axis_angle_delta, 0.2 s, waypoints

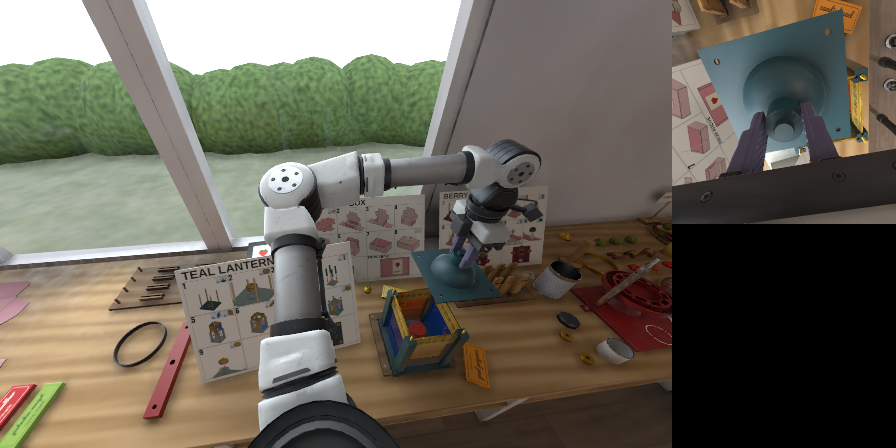R 571 -336 294, 0 0 -100, -100 1 0, 33. Base. Head -7 39. Camera 255 -10 674, 77 -9 -63, -12 -99 0

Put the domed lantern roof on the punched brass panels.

position: 0.5 1.2 -2.4; rotation: -0.19 0.52 0.83 0.4; gripper: 0.0
base: 0.0 0.0 0.0
head: -0.1 0.0
